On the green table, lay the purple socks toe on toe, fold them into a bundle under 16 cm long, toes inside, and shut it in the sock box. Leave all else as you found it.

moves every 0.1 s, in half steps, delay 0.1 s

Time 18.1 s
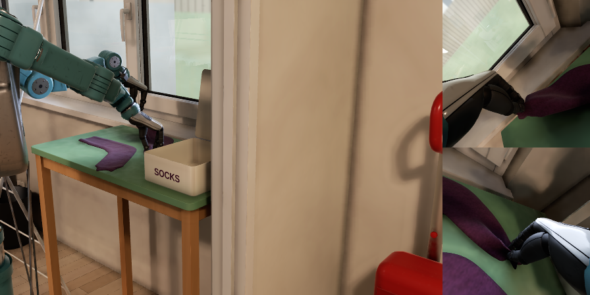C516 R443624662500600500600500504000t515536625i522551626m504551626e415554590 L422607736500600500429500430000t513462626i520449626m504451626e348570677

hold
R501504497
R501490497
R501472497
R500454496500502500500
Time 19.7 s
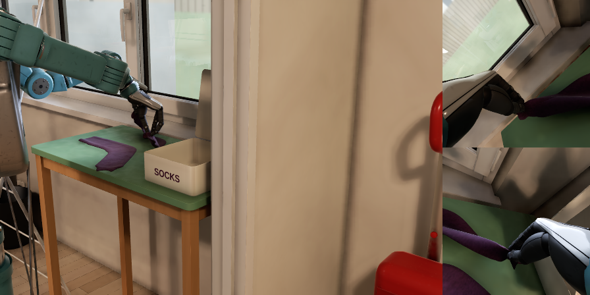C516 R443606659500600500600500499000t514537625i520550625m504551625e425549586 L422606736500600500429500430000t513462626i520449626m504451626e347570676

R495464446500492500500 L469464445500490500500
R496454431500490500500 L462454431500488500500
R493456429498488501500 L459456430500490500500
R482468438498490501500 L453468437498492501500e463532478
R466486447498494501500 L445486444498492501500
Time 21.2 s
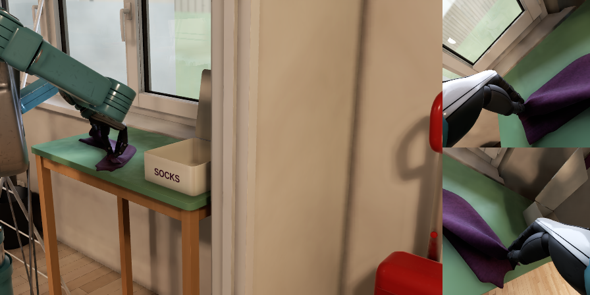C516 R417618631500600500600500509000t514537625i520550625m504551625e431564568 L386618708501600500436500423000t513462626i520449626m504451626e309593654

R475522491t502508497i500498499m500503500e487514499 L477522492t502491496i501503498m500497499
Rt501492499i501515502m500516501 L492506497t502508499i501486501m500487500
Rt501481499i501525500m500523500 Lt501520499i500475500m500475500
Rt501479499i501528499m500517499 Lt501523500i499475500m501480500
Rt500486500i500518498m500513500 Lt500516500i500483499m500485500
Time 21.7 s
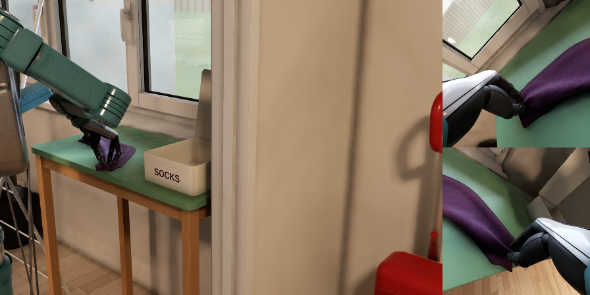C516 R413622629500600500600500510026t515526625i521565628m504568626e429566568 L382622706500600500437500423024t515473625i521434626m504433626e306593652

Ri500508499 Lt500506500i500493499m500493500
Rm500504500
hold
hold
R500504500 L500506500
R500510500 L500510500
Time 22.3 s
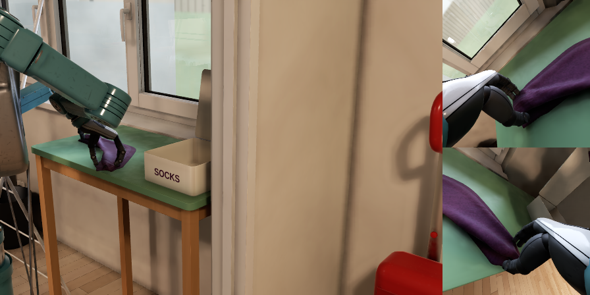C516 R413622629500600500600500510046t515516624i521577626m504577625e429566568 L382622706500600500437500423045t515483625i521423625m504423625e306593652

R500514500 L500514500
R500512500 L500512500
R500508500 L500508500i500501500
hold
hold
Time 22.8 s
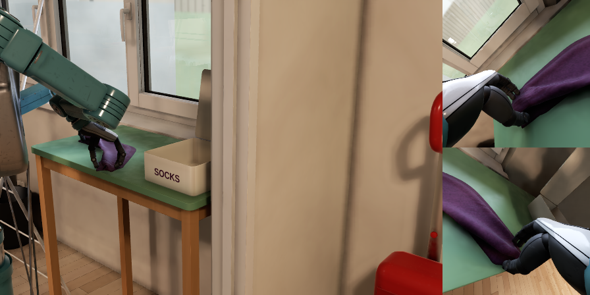C516 R413624629501600500600499510045t515516624i521576625m504576625e429567567 L382624706501600500437501423045t515483625i521423625m504424625e306593651

Rt500504500i500497500m500498500 Lt500495499i500502500m500502500
Rt500506500i500495500m500496500 Lt500494499i500504500m500504500
Rt500506500i500495500m500496500 Li500504500
Rt500505500i500495500m500496500 Lt500496500i500504500m500504500
Rt500504500i500495500m500496500 Li500504500m500504500
Rt500504500i500495500m500496500 Lt500497500i500504500
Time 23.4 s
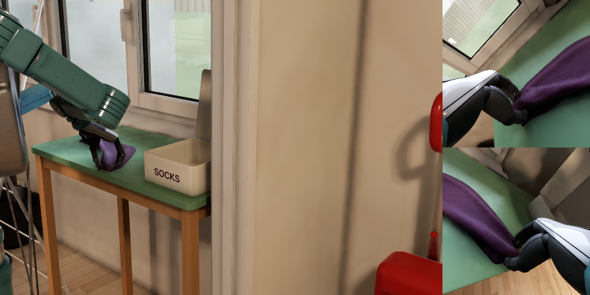C516 R413624629501600500600499510033t515524625i521572626m504571625e429567567 L382624706501600500436501423033t515477624i521428625m504429625e306593651

Rt500504500i500494500m500496500 Lt500497500i500504500m500504501
Rt500504500i500494500m500496500 Lt500497500i500504500
Rt500505500i500494500m500496501 Lt500497500i500504500m500504500
Rt500505500i500494500m500496501 Lt500497500i500504500m500505500
Rt500504500i500494500m500495500 Lt500497500i500504500
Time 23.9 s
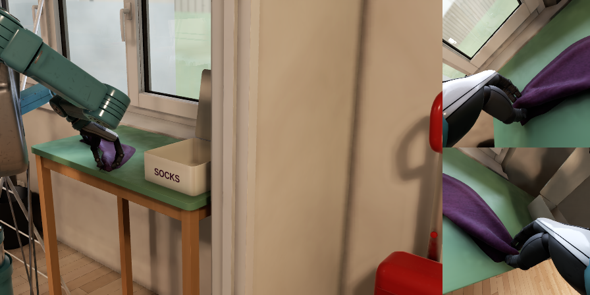C516 R413624629501600500600499510021t516530625i521566626m504565626e429567567 L382624706501600500436501423024t515473624i521433625m504434625e306593651

Rt500505500i500493500m500494500 Lt500496500i500505500m500504500
Rt499505500i500493500m500494500 Li500505500m500504500
Rt499505500i500493500m500494500 Lt500496500i500505500m500504501
Rt500505499i500492499m500494499 Lt500496500i500505500m500504501
Rt500506499i500492499m500494499 Li500505500m500504500
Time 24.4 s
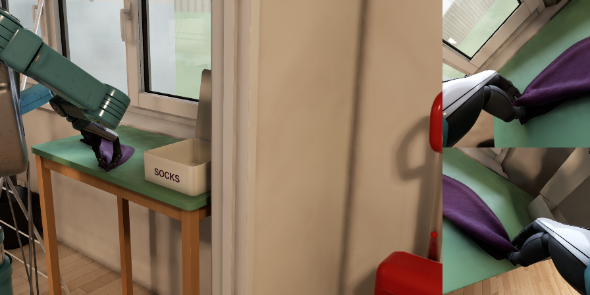C516 R413624629501600500600499510006t515536625i521557626m504557626e429567567 L382624706501600500437501423013t516468624i521439626m504441625e306593651

Rt500505500i500492499m500494500 Lt499496500i500506500m500505500
Rt500505500i500498499m500495500 Lt499496500i500506500m500505500
Rt500501499i500499499m500494499 Lt500495500i500506499m500504500
Rm500493499 Lt500494500i500507499m500505500
Rt500509498i500494499m501497499 Lt500493499i500507499m500505500
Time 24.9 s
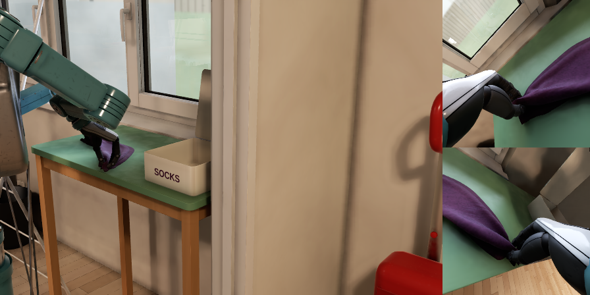C516 R413624629501600500600499510003t515535625i521554626m503551626e429567567 L382624706501600500437501423005t515465625i522445626m504446625e306593651

Rt501515496i499491497m501497498 Lt500498499m500505500
Rt501520494i499489496m501497497 Lt500493498i499504498m500502499
Lt501487496i499507497m501503498
Lt501481494i498509496m501504497
Lt501481494i499511496
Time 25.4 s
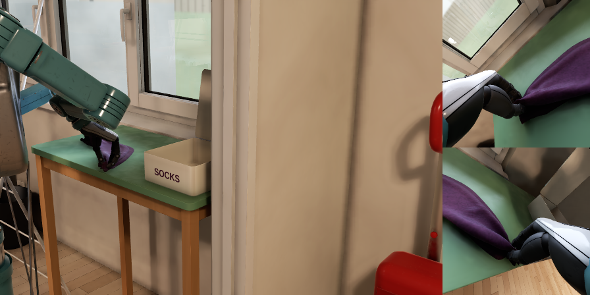C516 R413624629501600500600499510001t515537625i521553626m504552626e429567567 L382624706501600500436501423002t515465625i521447626m504448625e306593651

R498504501 L497508499500500500500m500505498
R499492507501492502500 L497504497509502494500
R497478514503482503500 L497502497516506487500
R499466518503478503500 L496498495520508481500t501482494i498510496
R499462520503476503500 L497494497520506481500
R499462520503478503500 L497494497520506481500
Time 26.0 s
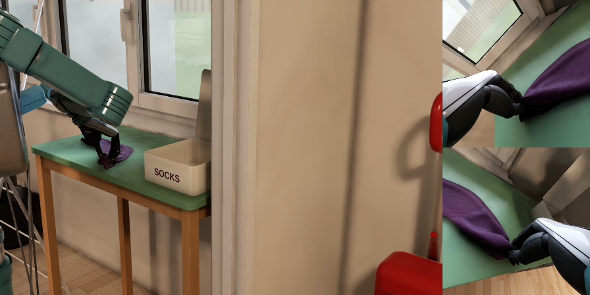C516 R412619632499600502598501522001t515537625i521553626m504553626e432563567 L382623706511599512434516426002t515465625i522448626m504447626e298594646

R500466517503480503500e520472503 L497494497521506483500
R500478511503486501500 L497494499514504488500
L500498500
hold
hold
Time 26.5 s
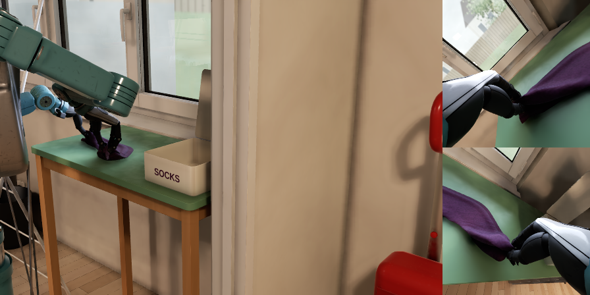C516 R412613635497600504594502534001t515537625i521553626m504553626e435559567 L382622706522595522434531431002t515464625i522448626m504447626e294593642

hold
hold
R499486520501486502500
R498472542503472503500
R497466551506466504500 L500500500
R497470551506466504500
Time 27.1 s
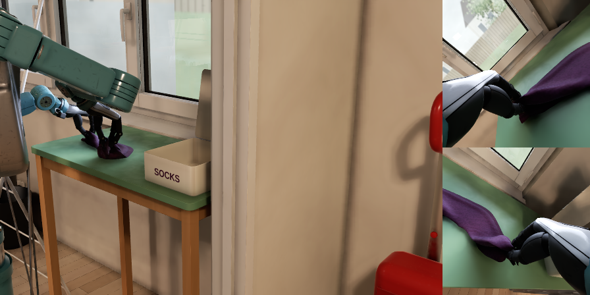C516 R412608642494600505587502549001t515537625i521553626m504553626e436555569 L382622706522595522434531431002t515464625i522448626m504447626e294593642

R498476555506466504500
R497484557506464504500
R497492562506464504500e500480515
R496500564506466504500e496482521
R496508566506468504500
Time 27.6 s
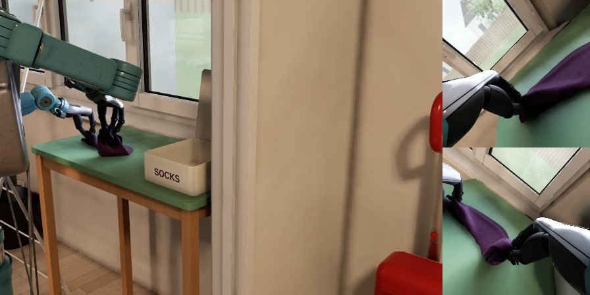C516 R411604658489599507567502574001t515537625i521553626m504553626e437550573 L382622706522595522434531431002t515464625i522448626m504447626e294593641

R496516564505470502500
R496522560505474502500
R496530553505480502500
R497536546503486503500
R498540542503490501500e460528523
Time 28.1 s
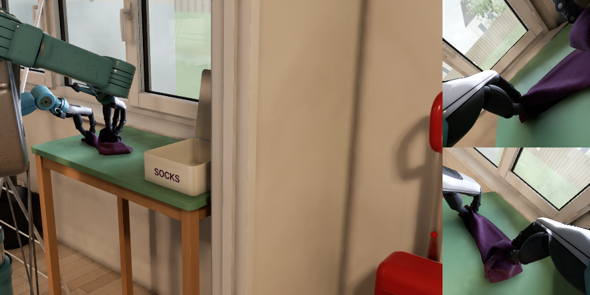C516 R410611673485599508550501587001t515537625i521553626m504553626e430551580 L382622706522595522434531431002t515464625i522448626m504447626e294593642

R498544538502494499500
R496542534502496499500t501517494
R497526520t501511496i499495498m500499498
R500510506t500498498i500506499m500508499
Rt500490499i500515500m500514499
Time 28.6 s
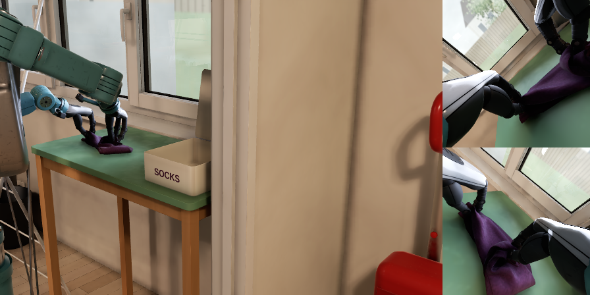C516 R409619680485599508546500589002t515538625i521554626m504555625e422555585 L382622706522595522434531431002t515464625i522448626m504447626e294593642

Rt500488499i500514499m500513500
Rt500488501i500510500
Rt500495501i500503500
R500500500
R500496500t500499500i500501500m500502500
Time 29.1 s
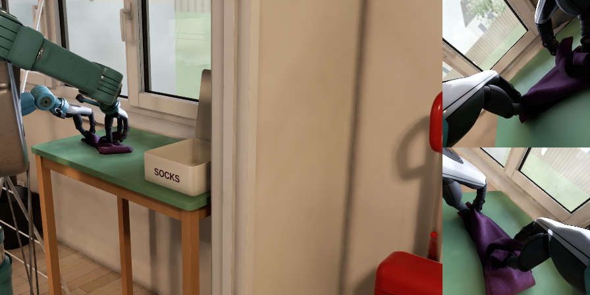C516 R409619680485599508546500589028t515525625i521568625m504568625e422555585 L382622706522595522434531431002t515464625i522448626m504447626e294593642

R500472500t500493500i500507500m500507500
R500446494t500488500i500513500m500513500
R501436471t500484500i500516500m500516500
R504440447t500482500i500517500m500517500
R508448423t500481500i500518500m500518500e564482440
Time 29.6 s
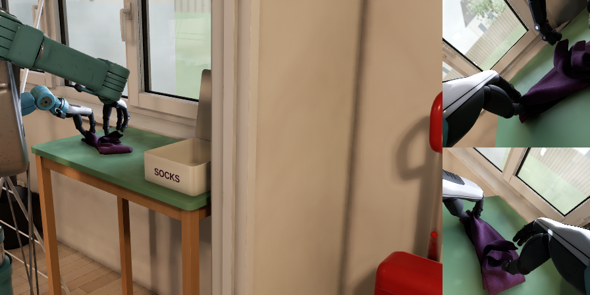C516 R410607674485599508547499588061t515509625i521585626m504585625e430552580 L382622706522595522434531431002t515464625i522448626m504447626e294593642

R511454409t500482499i500515500m500518500e565482431 L501498497
R520458406t500485498i500514499m500515500 L501496497501500502500
R531464410497500499500 L503492497501500504500
R545472415494502496500i500505499 L507486495502500506500
R558478419493502492500e542474427 L508482493503502507500
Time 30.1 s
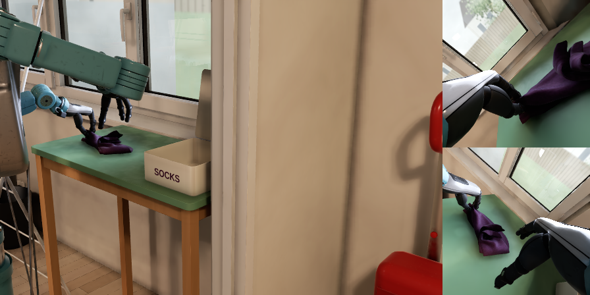C516 R416596651487599508547499588096t515488623i521606624m504606625e445548560 L383620705519595523434530431002t515464625i522448626m504447626e295594642

R569482420494504491500e538470424 L509480490503502507500
R574486423494504491500e531472421 L509480490506502509500
R575488424493504492500e524474421 L511478489506502509500
R575486424492504490500e520472421 L511478489504502509500
R575486424494504490500e514474421 L511478489503502507500
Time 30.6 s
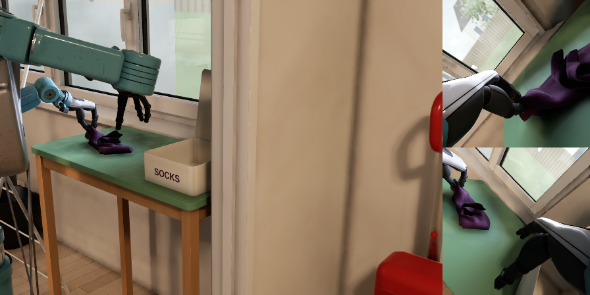C516 R436592630496600503550500586096t515488623i521605624m504606625e453540539 L385615703512596527430528434002t515464625i522448626m504447626e299594643

R571488430494504491500e509476425 L509478490505502507500
R545492456496504495500 L506486493
L501496497501500502500
L500500500
hold
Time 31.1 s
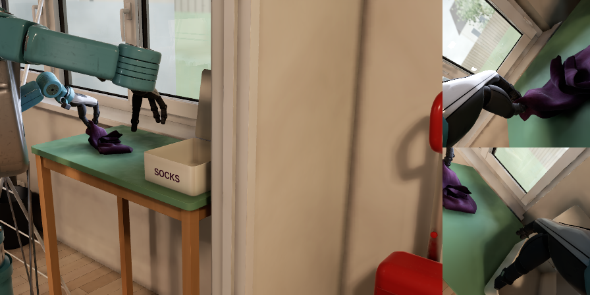C516 R446590620500600500552500585096t515488623i521605624m504606625e454537528 L386612701509595529429527435002t515464625i522448626m504447626e301595643

hold
hold
R500500500 L528478478506500515500e534498530
L555454454512498530500e577496551
L566450443515498537500e602490549
L567464441515498537500e610484542
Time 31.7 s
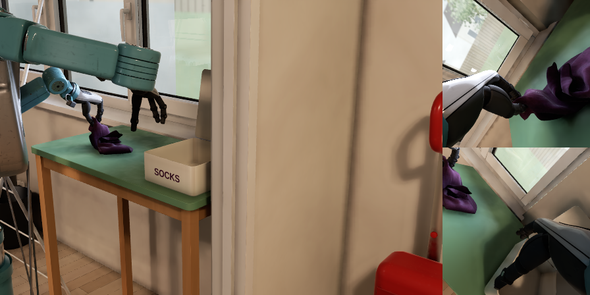C516 R446590620500600500552500585096t515488623i521605624m504606625e454537529 L393605695496594534426520436002t515464625i522448626m504447626e314594651

L570486437515498537500e611482518
L571506435514500535500e605482488
L567522436512502530500e588484471
L557532444510502524500
L545542456507500519500
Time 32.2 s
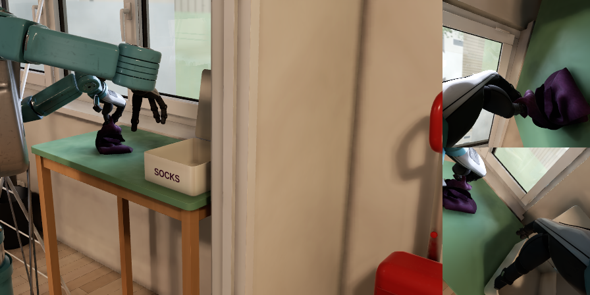C516 R446590620500600500552500585096t515488623i521605624m504606625e454537529 L410605679468583546422505437002t515464625i522448626m504447626e339589648

L537548463505502513500
L532550468503502507500e529488492
L528548474502502506500e527484508
L516530487501500504500t501489496i499504498m500500498e519486514
Lt500502499i500491500m500490500e507492512
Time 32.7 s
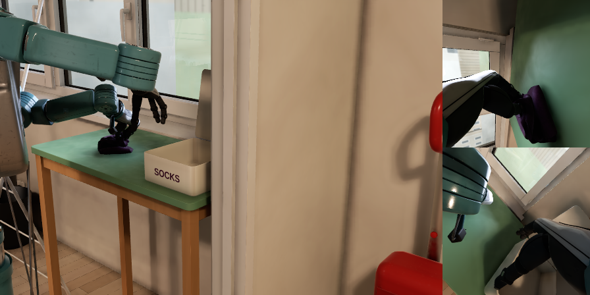C516 R446590620500600500552500585096t515488623i521605624m504606625e454537529 L418617671460576551422500438002t515464625i522448626m504448626e348586647

L499500498t500510500i500486500m500484500
Lt500513500i500484499m500485500
Lm500491500
Lt500504500i500495500m500497500
hold
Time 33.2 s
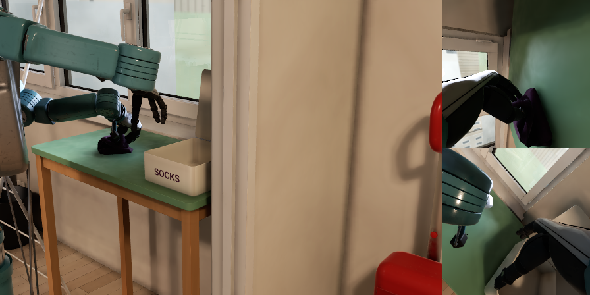C516 R446590620500600500552500585096t515488623i521605624m504606625e454537529 L418617670460577550422500438030t515476625i521431625m504430625e348585647

hold
Li500501500
hold
L507482495499500496500
L514456488496500491500e512492508
L506436493491498484500e504490531
L486430512485498480500e487496542
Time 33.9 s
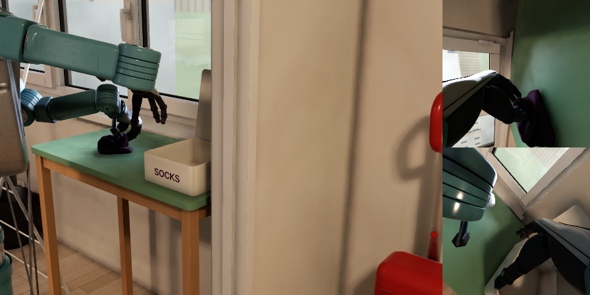C516 R446590620500600500552500585096t515488623i521605624m504606625e454537529 L420611669464580548422502438030t515476625i521431626m504430625e349584650

R499502507 L467434541483498479500t500506500i500494500m500494500
R493504516500502500500 L455442565480496478500t500512500i500488500m500489500
R486512529500506500500 L457460586480496478500t500514500i500486500m500486500
R479518545500510500500 L466482602481496480500
R476522557499512498500 L474496612482496481500
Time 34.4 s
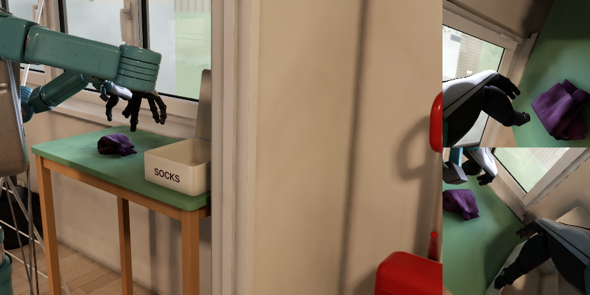C516 R444592624500600500555500584096t515488623i521605624m504606625e453540536 L412597683480592533424507435054t515487625i521418626m504418625e337585663

R475522562499512498500 L477502615484496481500
R473524562500514500500 L477504615484496481500
R472524563502514499500e477516576 L478504612484498481500e459484542
R468526571502514499500 L480504605486498482500e464482540
R467528578500516500500 L480504601487498484500
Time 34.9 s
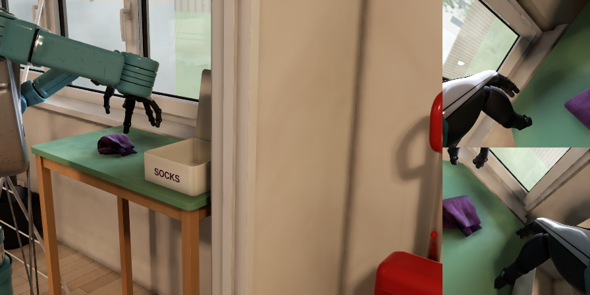C516 R437598641500600500565500576096t515488623i521605624m504606625e447545557 L407598713496599517428509431060t515490625i521416626m504415625e326582674

R464532581500518500500 L482504594488498486500
R463532584502518499500 L484502588490498485500
R473522561502512499500 L488502561494498490500
R487508527 L493500526
hold
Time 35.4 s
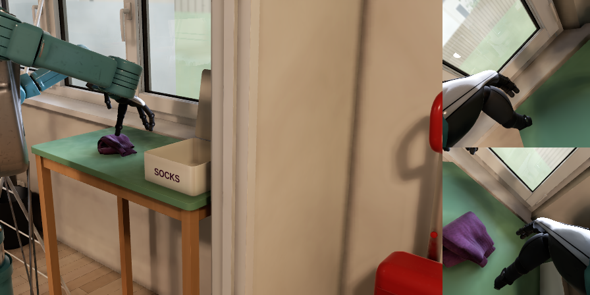C516 R429605660500600500574500567096t515488623i521605624m504606625e435550575 L403599734507599507430510429060t515490625i521416626m504415625e323578680

L501500497
R500500500500500500500
hold
hold
L501502497
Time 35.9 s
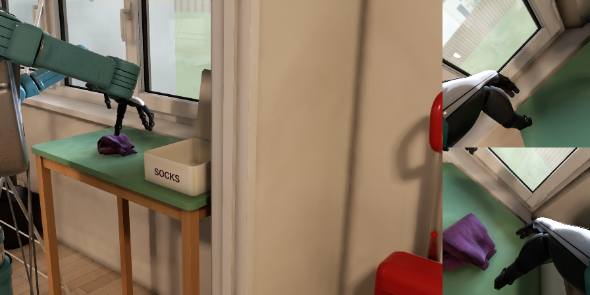C516 R429605660500600500574500567096t515488623i521605624m504606625e435550575 L403599734507599508430511429060t515490625i521416626m504415625e323578680

hold
hold
hold
R471508520500508500500
R442514543500516500500e444506559
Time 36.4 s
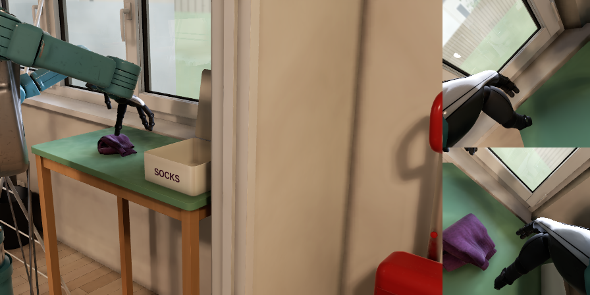C516 R427606662500600500576500565096t515488623i521605624m504606625e434550577 L403599733507599508430511429060t515490625i521416626m504415625e323578679

R428518551500518500500e428506568
R434522546500516500500e427508560
R454536531500512500500e438514540
R473548518502508499500
R489552509
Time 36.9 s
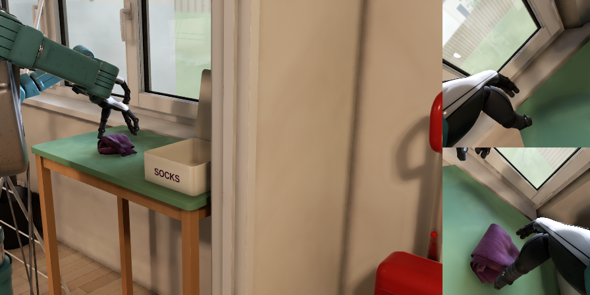C516 R413614672500600500584500555096t515488623i521605624m504606625e417553590 L403599733507599508430511429060t515490625i521416626m504415625e323578679

R495550504
R500544500e477530496
R499538498
R501522497500500500500
R502508499
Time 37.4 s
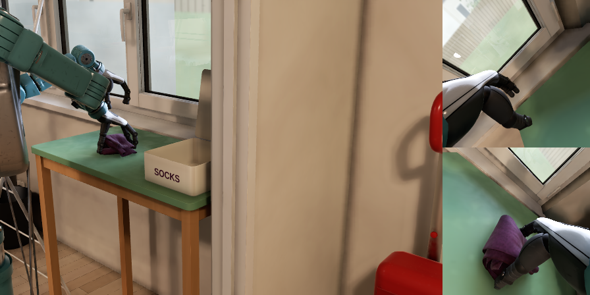C516 R412624672500600500584500555096t515488623i521605624m504606625e411559589 L403599733507599508430511429060t515490625i521416626m504415625e323578679

hold
Rt500505501i500494501m500495500
Rt500511501i500489501m500489500
R500500500t500513501i500489500m500488500
Rt500514500i500492499m500488500
Rt500513500i500491499m500488500
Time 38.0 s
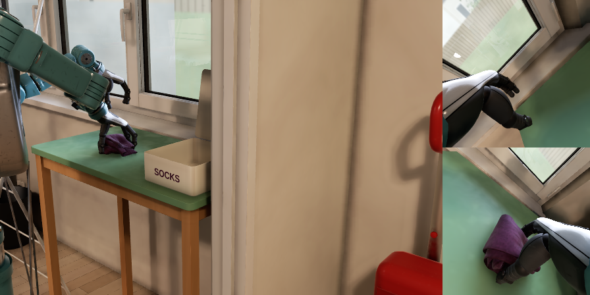C516 R412624672500600500584500555081t515499624i521594626m504595625e411559589 L403599733507599508430511429060t515490625i521416626m504415625e323578679

Rt500514500i500488500m500488500
Rt500515500i500487500m500488500
Rt500513500i500487500m500488500
Rt500511500i500488500m500488500
Rt500509500i500488500m500488500
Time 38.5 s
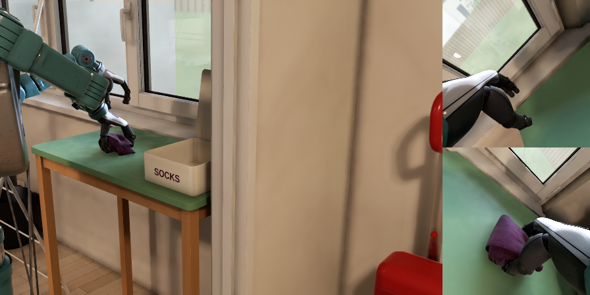C516 R412624672500600500584500555045t515517624i521577625m504577625e411559589 L403599733507599508430511429060t515490625i521416626m504415625e323578679

Rt500509500i500488500m500488500
Rt500510500i500488500m500488500
Rt500511500i500495500m500494500
Rt500510500i500494500m500495500
Rt501505499i500495499m500497499
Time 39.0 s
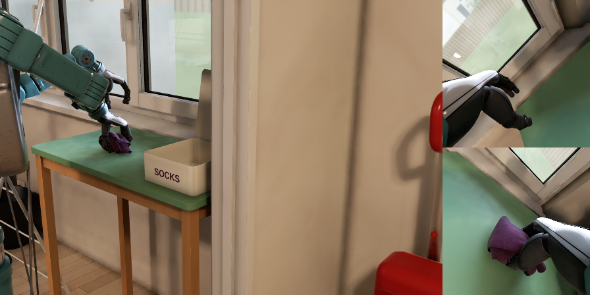C516 R412624672500600500584500555022t514527625i521564626m504563626e411559589 L403599733507599508430511429060t515490625i521416626m504415625e323578679

Rt501511497i499489498m500494498
Rt502515495i499487496m500492497
Rm500493498
R500500500
R500494500
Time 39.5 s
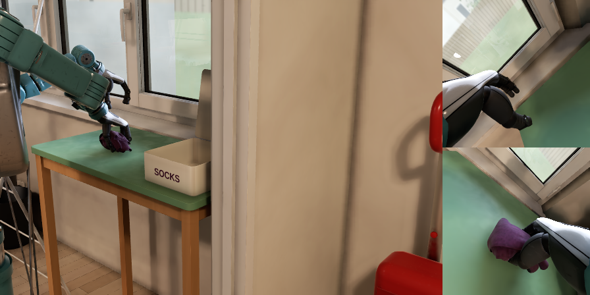C516 R412624672500600500584500554008t515534623i521558625m504557625e411559589 L403599733507599508430511429060t515490625i521416626m504415625e323578679

R500486500
R500480500
R502470499
R503458497500498500500
R509446490500496500500
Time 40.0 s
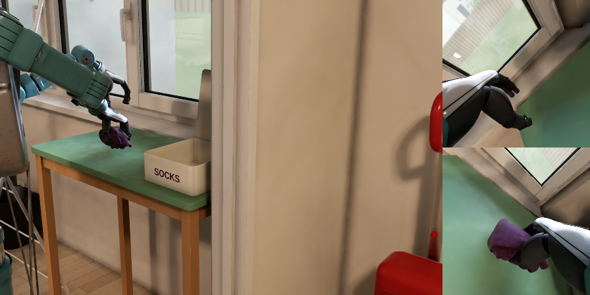C516 R412619672500600500584500555008t515535623i521558625m504557625e415557589 L403599733507599508430511429060t515490625i521416626m504415625e323578679

R517434482500494500500
R524428473498492501500
R530428466498490501500e561470469
R536434460500490500500e562470462
R543444452500490500500e560476452
